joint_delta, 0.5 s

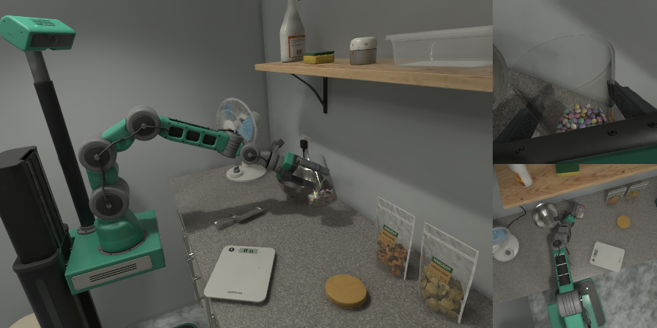R joints 1 1 50 70 22 -4 -43, 751 -145 156, 81 -40 -42, 7 -66 75, 98. Torso joints 524. Camera 201 -1004 618, 29 89 -36, 93 -35 -9

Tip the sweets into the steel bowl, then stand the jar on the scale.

R461503498504546507461490
